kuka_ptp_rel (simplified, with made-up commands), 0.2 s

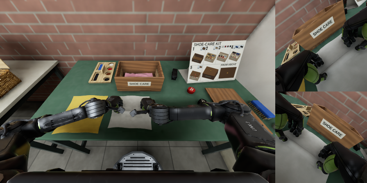R joints 61 34 -89 130 -161 85 -89, 392 -32 16, 9 15 -98, 99 11 11, 16, tips 16 34 122, 21 64 124, 4 67 125, -12 64 122, -28 66 109. L joints 44 50 -66 133 24 -76 69, 403 115 17, 6 -14 -99, -98 16 -8, 30, tips 15 -23 125, 21 -67 125, 4 -68 125, -12 -65 122, -28 -67 109. Torso joints 360. Base. Head 0 49. Camera 99 1 526, 66 0 -75, 0 -100 0

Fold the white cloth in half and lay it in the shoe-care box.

R: PTP_REL {A1 0.12, A2 -0.07, A3 0.09, A4 -0.43, A5 0.20, A6 -0.31, A7 -0.17}
R: GRIP(19.5)
R: SET_thumb({thumb_x 0.0, thumb_y -0.9, thumb_z 0.4})
R: SET_middle({middle_x 0.0, middle_y 1.6, middle_z 0.8})
R: SET_ring({ring_x 0.0, ring_y -1.4, ring_z 0.0})
R: SET_little({little_x -0.1, little_y -1.2, little_z 0.0})
L: PTP_REL {A1 0.17, A2 -0.11, A3 0.09, A4 -0.40, A5 0.26, A6 0.18, A7 -0.22}
L: GRIP(12.5)
L: SET_thumb({thumb_x -0.2, thumb_y 3.2, thumb_z 0.5})
L: SET_index({index_x 0.0, index_y 3.5, index_z 0.0})
L: SET_middle({middle_x 0.0, middle_y 5.1, middle_z 0.0})
L: SET_ring({ring_x 0.0, ring_y 1.1, ring_z 0.0})
